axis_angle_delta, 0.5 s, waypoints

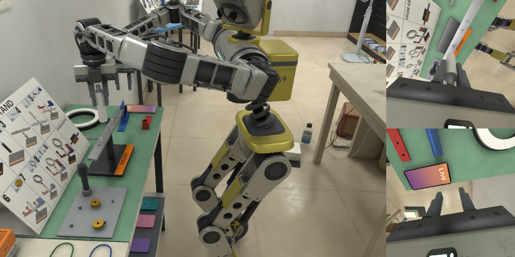R 468 -314 897, 0 0 -100, 99 -11 0, 40. L 495 117 1042, 0 1 -100, -100 -7 0, 24. Base. Camera 324 1006 1472, -11 -85 -52, -99 12 1

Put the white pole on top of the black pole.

right position: 0.0 0.0 0.0
left position: -0.4 -2.2 -3.3; rotation: -0.87 -0.49 0.09 0.5; gripper: 0.0
base: 0.0 0.0 0.0
